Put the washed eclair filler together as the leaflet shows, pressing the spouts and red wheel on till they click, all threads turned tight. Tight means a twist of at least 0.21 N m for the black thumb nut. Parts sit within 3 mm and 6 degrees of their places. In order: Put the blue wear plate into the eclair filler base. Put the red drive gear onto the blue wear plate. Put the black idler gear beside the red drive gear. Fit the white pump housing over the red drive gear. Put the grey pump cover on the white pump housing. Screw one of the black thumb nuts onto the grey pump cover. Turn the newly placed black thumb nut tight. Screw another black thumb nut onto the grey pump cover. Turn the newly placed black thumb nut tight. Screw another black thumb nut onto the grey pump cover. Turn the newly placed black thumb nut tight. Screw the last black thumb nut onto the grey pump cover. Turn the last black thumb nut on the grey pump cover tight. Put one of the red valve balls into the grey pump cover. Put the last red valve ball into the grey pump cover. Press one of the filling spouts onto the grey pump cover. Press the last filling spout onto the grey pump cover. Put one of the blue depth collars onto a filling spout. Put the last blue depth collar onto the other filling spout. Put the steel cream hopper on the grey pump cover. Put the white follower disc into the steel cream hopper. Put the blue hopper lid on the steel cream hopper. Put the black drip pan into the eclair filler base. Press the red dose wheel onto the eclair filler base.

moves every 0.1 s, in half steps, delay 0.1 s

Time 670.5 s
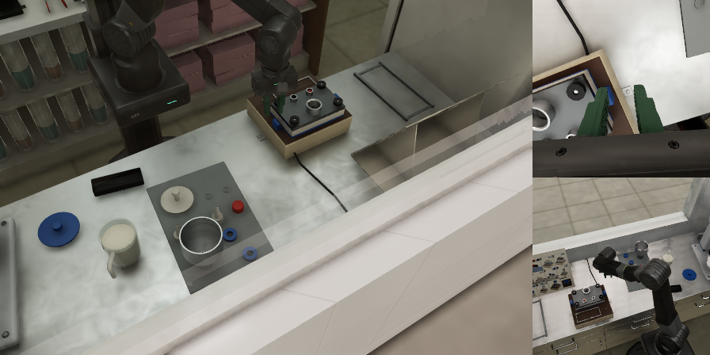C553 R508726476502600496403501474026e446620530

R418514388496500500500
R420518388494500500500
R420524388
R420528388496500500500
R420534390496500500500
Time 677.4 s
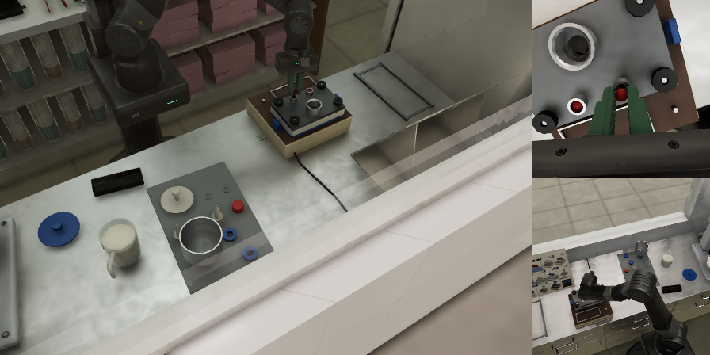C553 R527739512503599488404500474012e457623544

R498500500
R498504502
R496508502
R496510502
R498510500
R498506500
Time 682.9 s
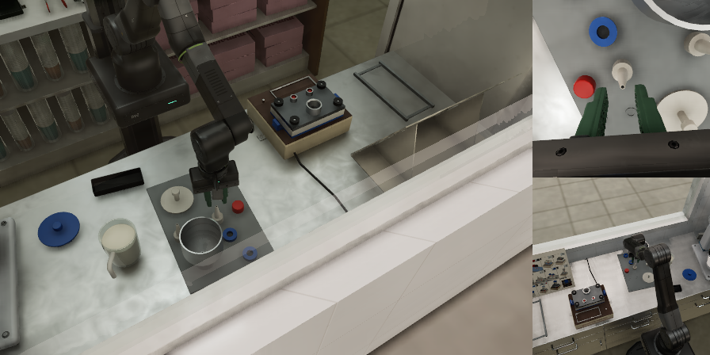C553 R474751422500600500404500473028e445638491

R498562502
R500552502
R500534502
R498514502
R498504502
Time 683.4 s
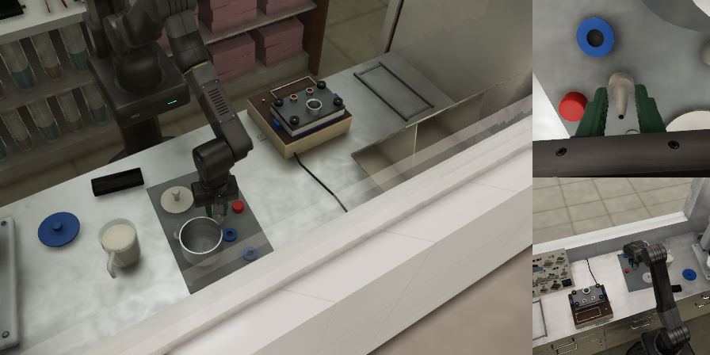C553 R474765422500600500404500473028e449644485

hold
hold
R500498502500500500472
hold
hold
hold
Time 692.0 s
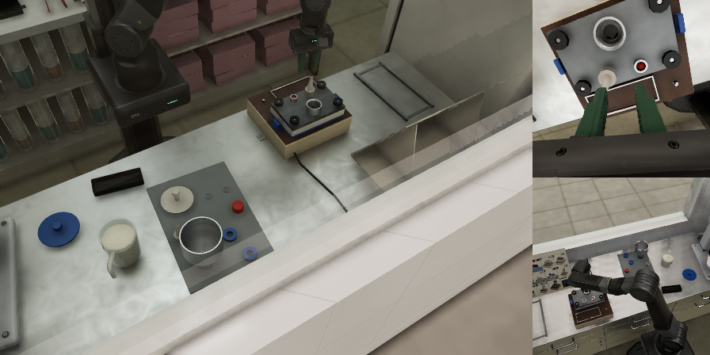C553 R532718512500600499405500470028e453621543

R415500396496486500500
R415506396496486500500
R415512396496486500500
R415516396496486500500
R418520394496486498500
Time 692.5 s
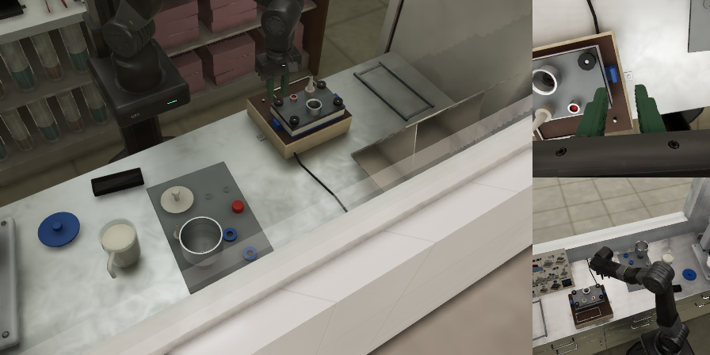C553 R512717487501600497409500458028e442617534

R417522396496486498500
R417524398496486500500
R417526398496488500500
R417530396496488500500
R417532398494486498500
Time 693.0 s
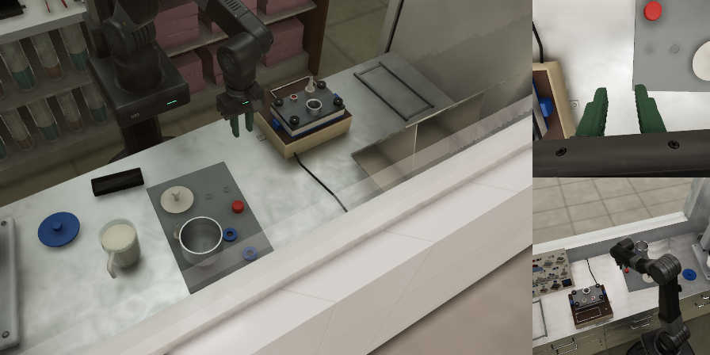C553 R488724455504600495416501446028e437618521

R419534398494486498500
R419538400496486500500
R421542400496486500500
R423546402496488498500
R425550406496488498500
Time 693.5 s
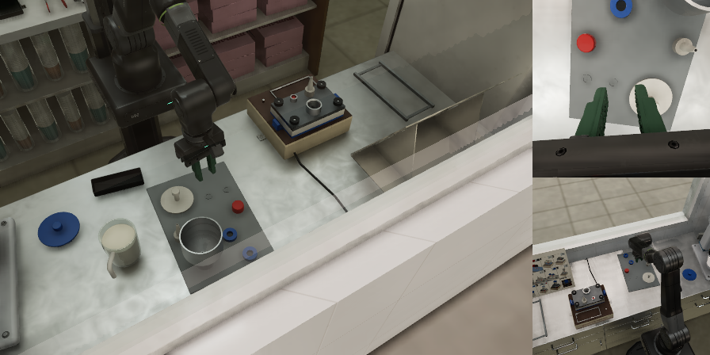C553 R466734427506600493424500435028e434625504

R432556415496488498500
R451556436498492500500
R469548462498496500500
R487528485
R496508498
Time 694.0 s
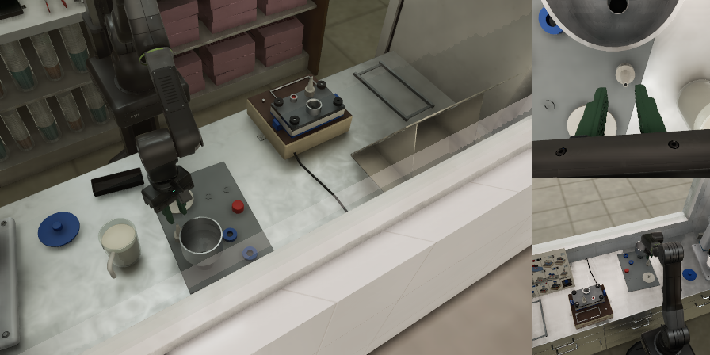C553 R450749407509599492430501429028e431635486

hold
hold
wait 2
R502498504
R504498504
hold
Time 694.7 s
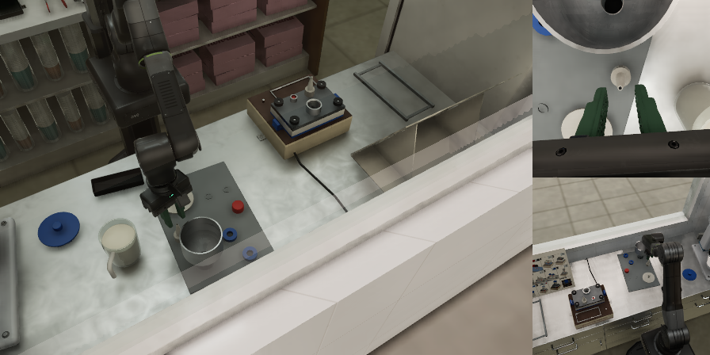C553 R450750407509599492430500429028e431636485

hold
R500502502
R498518504
R498538504
R500554502
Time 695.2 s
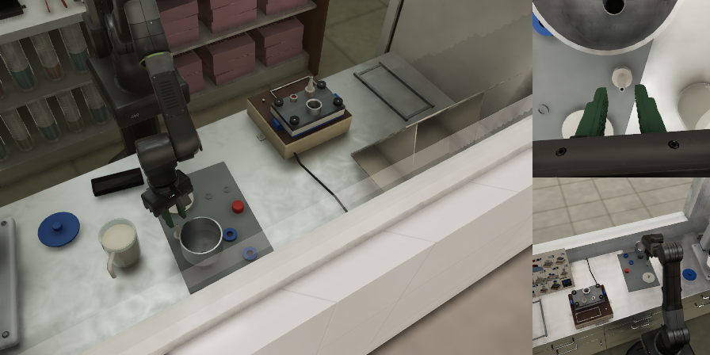C553 R450751407509599491430500429028e431636485

R500562502
R500552502
R500534502
R500516502
hold
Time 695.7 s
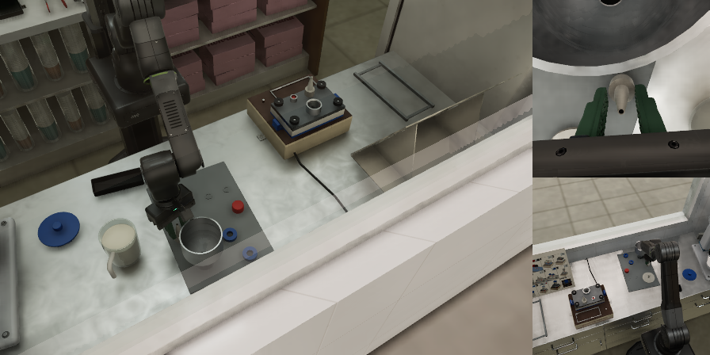C553 R450765407509599492430500429028e434643479

hold
R500498502500500500472
hold
hold
hold
hold
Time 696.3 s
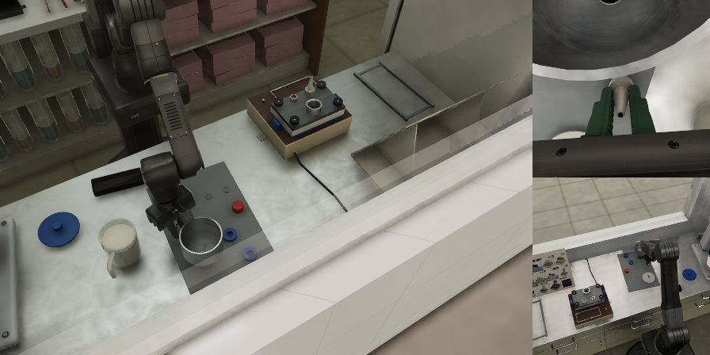C553 R450766407509599492430500429015e434643478

hold
R498494502
R500474502
R502448504
R507418513
R514402523
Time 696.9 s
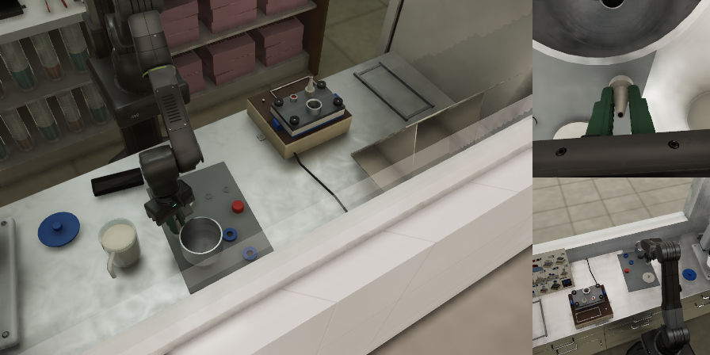C553 R451758408509599492430500429015e433640481

R535406549
R553422574
R566438591
R569452597
R571462601
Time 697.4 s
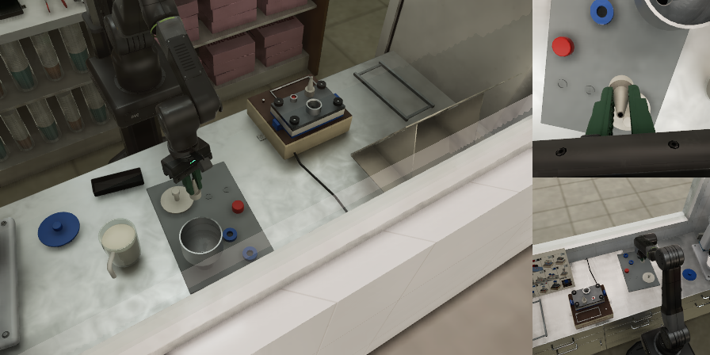C553 R461738422509599491430500429015e433626500

R571468601
R573474604
R573480604
R573482604
R573484604
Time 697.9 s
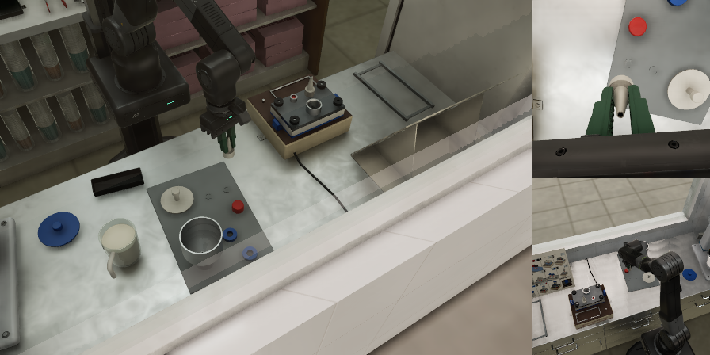C553 R483730453508599491430499429015e435619519

R574488606
R575492604
R573496604
R573498604
R574500606
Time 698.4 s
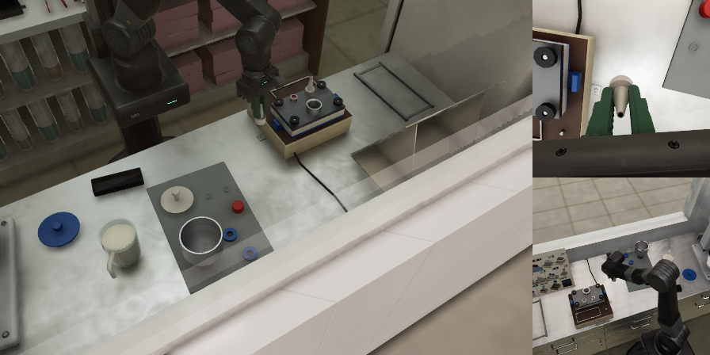C553 R501728478508599491430499429015e439616532

R575504604
R573508602
R567514595
R553522576
R536526553500498500500
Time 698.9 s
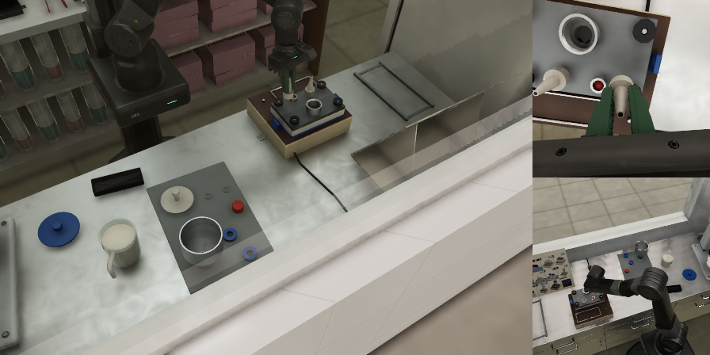C553 R523730508508599491430499429015e447618542

R518516525
R504506506
hold
hold
hold
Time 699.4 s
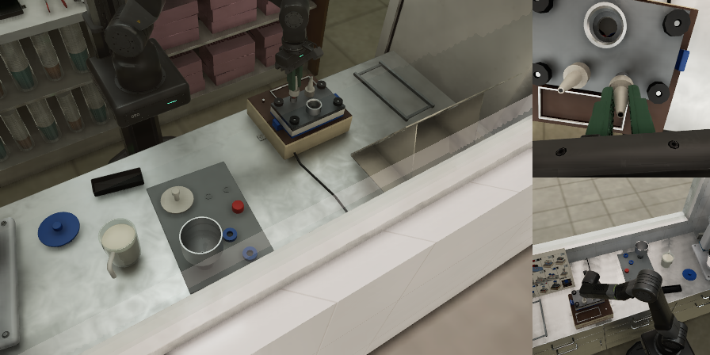C553 R526733513508599491430499428015e452620545

hold
hold
R496498498
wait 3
R498502500
R498506500
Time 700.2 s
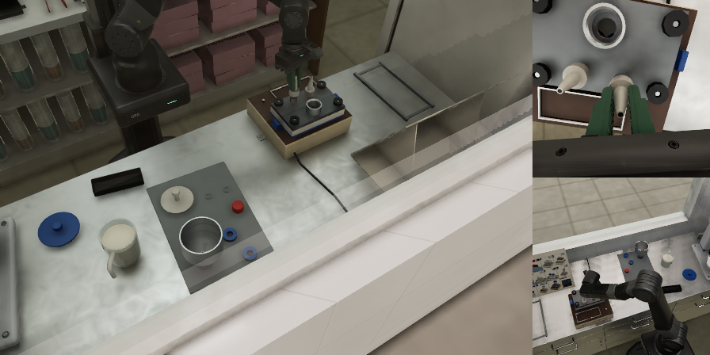C553 R526733513508599491430499428015e452620544

R498510500
R498510500
R498510500
R498510500
R498510500
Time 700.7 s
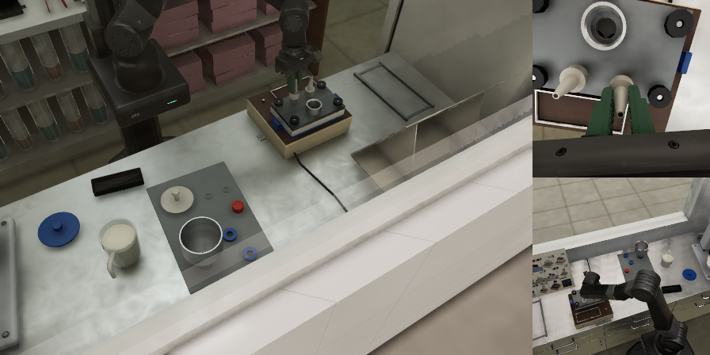C553 R527736513508599491430499428015e453621544

R496510500
R496510500
R498510500
R498510500
R498510500
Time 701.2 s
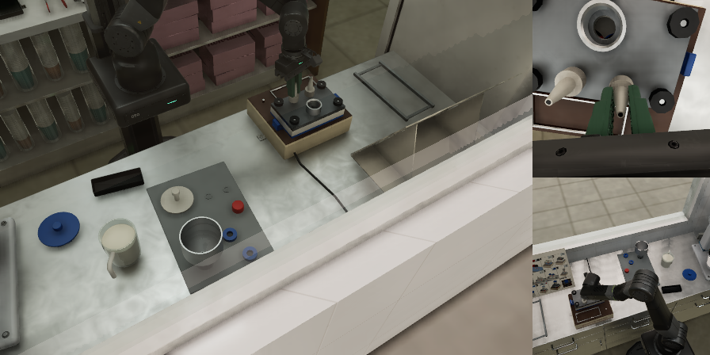C553 R527739512508599491430499428015e455622544

R498510500
R498516500
hold
R498516500502500500500
hold
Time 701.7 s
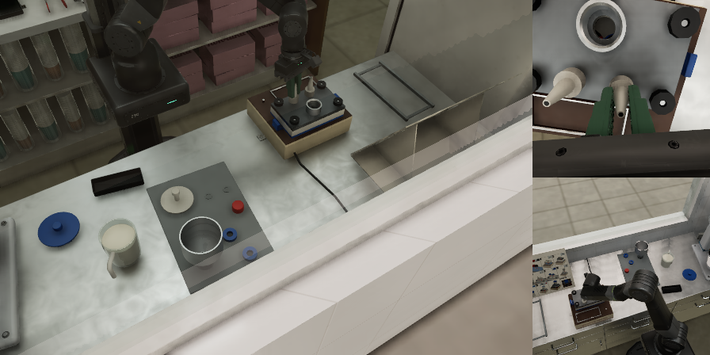C553 R526740512509599491430500428015e456622544

hold
R498504500
R496494500
R496492500
hold
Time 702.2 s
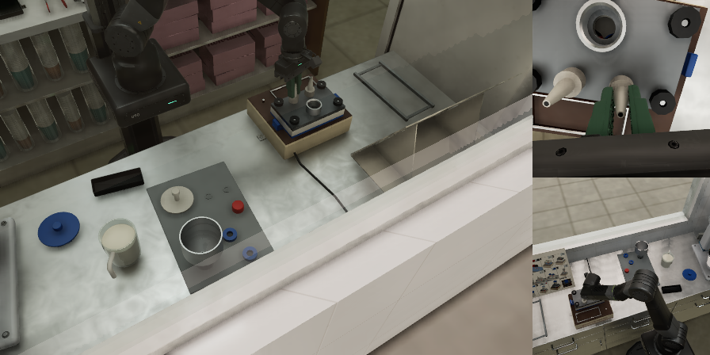C553 R526740512509599492430500428015e455622544

hold
R496498500
hold
hold
hold
R498498500
hold
hold
hold
R498498500500500500535
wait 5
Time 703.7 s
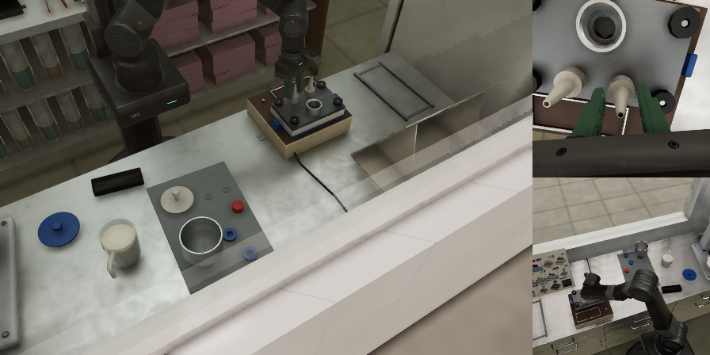C553 R526740512508599492430500428044e455622544

R496492500
R496466500
R496436498
R491414481
R487412457500498500500
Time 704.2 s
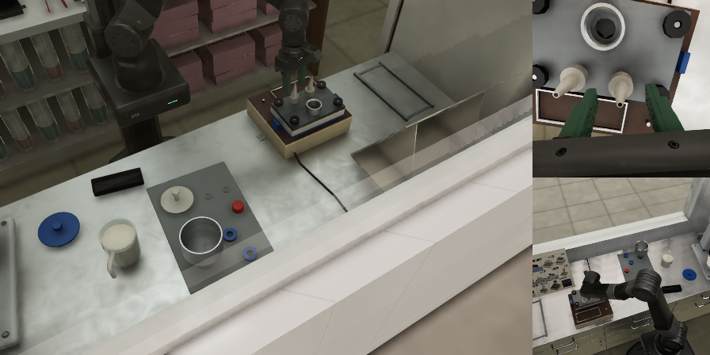C553 R526733512509599492430500428050e451620544

R478434420502496502500
R470460390502496504500
R465486371504496504500
R464502369502494502500
R465514371502494502500
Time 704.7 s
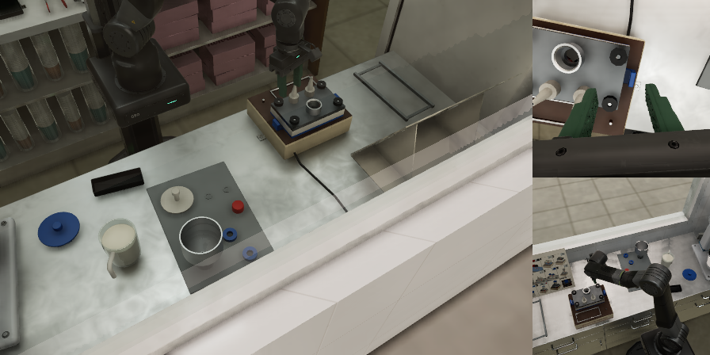C553 R520718489507600494433500426050e445618536

R465520373502494502500
R465528371502494504500
R465532373
R465536375502496502500
R465538377502494502500
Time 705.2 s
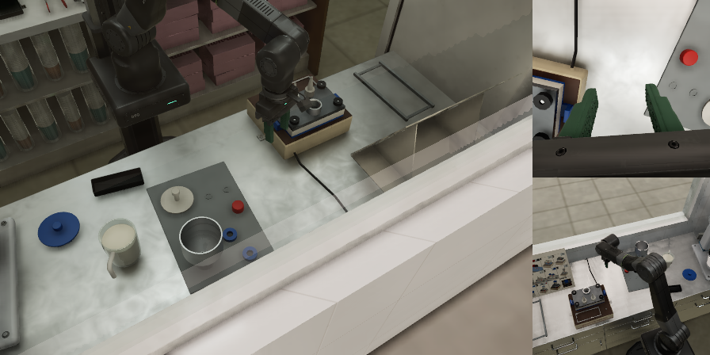C553 R511724454505600497437501423050e451626517

R465542379500494502500
R467544379500494502500
R469548381502496504500
R469554381500496504500
R470562388500496502500
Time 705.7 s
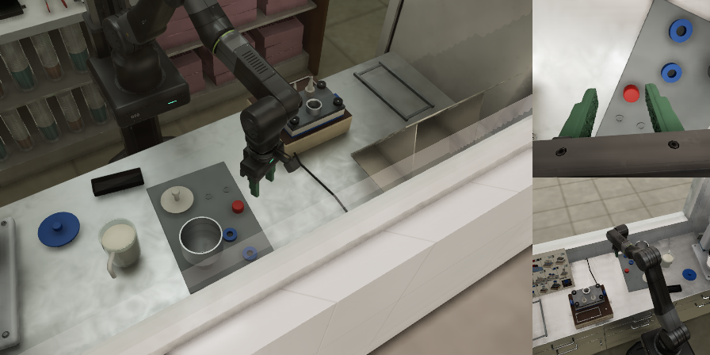C553 R503736420502600500441501419050e456643493

R471564400500496502500
R479562426500496502500
R487550455
R493526479
R498506496
